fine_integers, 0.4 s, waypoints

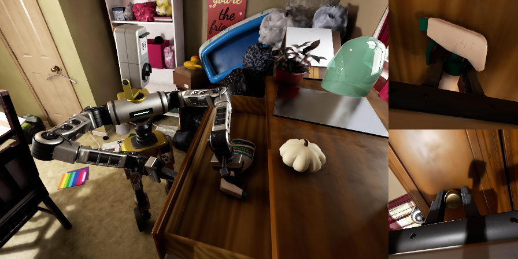R 515 36 60, 72 69 -6, -16 8 -98, 30. L 594 240 27, 21 24 -95, -70 -64 -32, 36. Camera 969 -103 642, -73 34 -60, 43 90 -1
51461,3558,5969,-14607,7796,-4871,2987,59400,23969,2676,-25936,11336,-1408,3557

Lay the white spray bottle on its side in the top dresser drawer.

51636,3338,5876,-14651,7841,-4879,13,59382,23906,2631,-26108,11228,-1573,5057
